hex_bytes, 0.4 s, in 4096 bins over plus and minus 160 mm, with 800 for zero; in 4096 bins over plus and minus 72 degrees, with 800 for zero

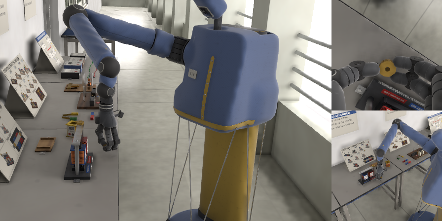R -227 743 1622, 0 100 0, 58 0 -82, 19, tips 0 -23 158, 15 20 160, -15 18 160. Base. Camera 780, 1 33 95, 100 -4 0

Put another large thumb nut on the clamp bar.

8D780D6FE7F87FB627F9980080D7F98007F08008007EE7FF800800800
